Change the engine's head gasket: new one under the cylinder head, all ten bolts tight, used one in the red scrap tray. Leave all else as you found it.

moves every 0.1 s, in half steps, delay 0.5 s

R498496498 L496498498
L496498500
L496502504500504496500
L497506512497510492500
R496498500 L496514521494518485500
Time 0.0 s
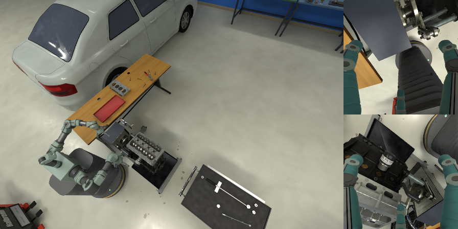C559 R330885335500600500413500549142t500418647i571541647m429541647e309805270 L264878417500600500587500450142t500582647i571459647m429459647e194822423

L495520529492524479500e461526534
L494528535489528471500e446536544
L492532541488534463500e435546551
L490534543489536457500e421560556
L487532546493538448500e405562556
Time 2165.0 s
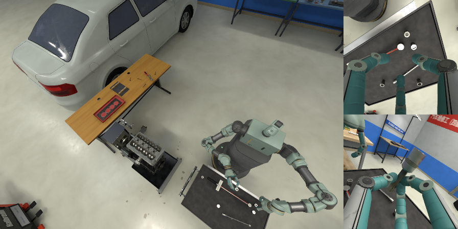C559 R597847268513500401401504487003t500485646i502505644m493504643e558881379 L650865238499600501583501444049t500532646i528484646m472484646e718787251

R500546504e498550496 L502544502e496554498
R500540502e495546492 L500540502e496552500
R500528502e495536490 L500530502e494540501
hold
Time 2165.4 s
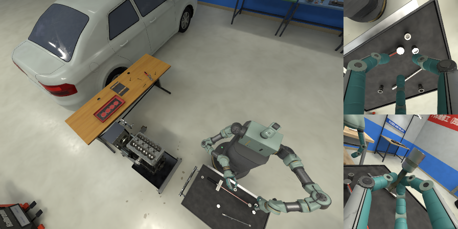C559 R597859268513500401401504487003t500485646i502505644m493504643e558893380 L650877238500600501583501444049t500532646i528484646m472484646e718799250

L500500502
hold
hold
hold
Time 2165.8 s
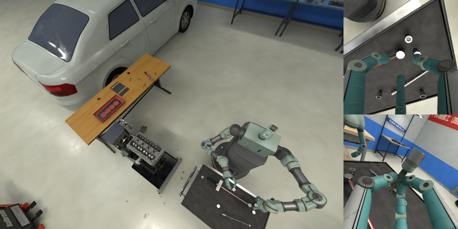C559 R597867268513501401401504487003t500485646i502505644m493504643e558902379 L650885238499600501583501444049t500532646i528484646m472484646e718808251

hold
hold
R498498504 L498498504 B500501500
R497498506 L497498506 B500502500
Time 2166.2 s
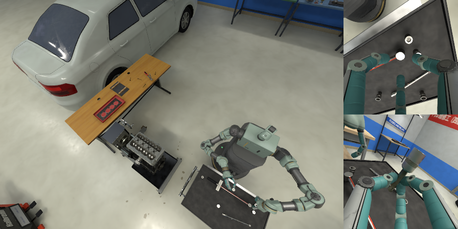C559 R597868268513500401401504487003t500485646i502505644m493504643e558902378 L650885238499600501583501444049t500532646i528484646m472484646e718808251

R495498507 L495498509 B500504500
R495496509 L493498509 B500505500
R491496509 L491498509 B500507500
R489496511 L489498511 B501508500
R485498514 L487498513 B501509500
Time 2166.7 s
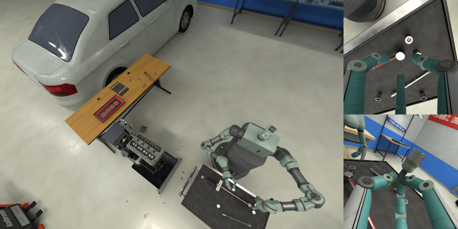C559 R597868268513500401401504487003t500485646i502505644m493504643e558902379 L650886238499600501583501444049t500532646i528484646m472484646e718808251

R485498514 L486498516 B501509500
R482498516 L482498516 B500511500
R480496520 L480496520 B500512500
R478496520 L478498520 B500513500
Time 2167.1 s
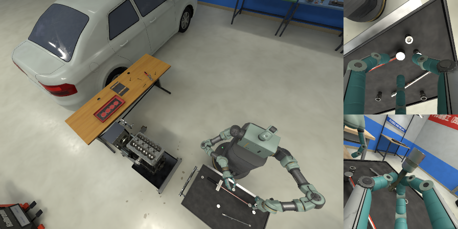C559 R597868268513500401401504487003t500485646i502505644m493504643e558902379 L650886238500600501583501444049t500532646i528484646m472484646e718808250

R478498520 L478498520 B501514500
R476498521 L474498521 B501515500
R474500521 L472498521 B501516500
R472496523 L472498523 B501517500
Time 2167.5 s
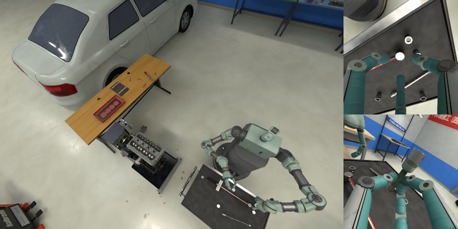C559 R597868268513500401401504487003t500485646i502505644m493504643e559901380 L650886238500600501583501444049t500532646i528484646m472484646e718807247

R471496527 L473498527 B501517500
R471496527 L472498525 B501517500
R471498527e480472540 L471498527 B501518500
R468498525e480470540 L469498527 B501519500
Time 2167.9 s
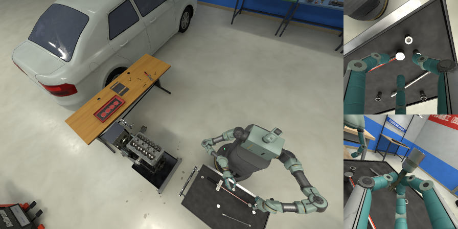C559 R597868268513501401401504487003t500485646i502505644m493504643e562898383 L650885238500600501583501444049t500532646i528484646m472484646e718806244

R468496525 L468498525 B501519500
R470496525 L470498525 B501518500
R471498527 L468498525 B501518500
R469498527 L469498527 B501519500
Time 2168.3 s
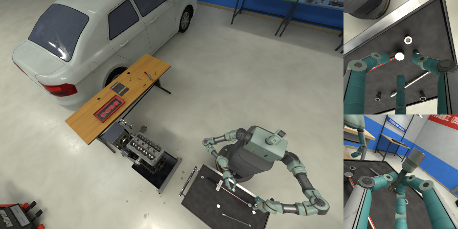C559 R597868268513500401401504487003t500485646i502505644m493504643e564895386 L651886238500600501583501444049t500532646i528484646m472484646e718806241

R469496527 L469498527 B501519500
R470496525 L470496525 B501518500
R472496523 L472498525 B501517500
R470498523 L470496525 B501517500
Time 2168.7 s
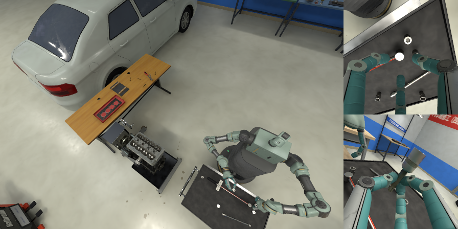C559 R598868268513501401401504487003t500485646i502505644m493504643e567890389 L651886238500600501583501444049t500532646i528484646m472484646e718805238

R472498523 L472498525 B500517500
R474498523 L474498523e467498511 B500517500
R476496523 L476498523e467498511 B501516500
R478496522 L478496520e469498511 B501515500
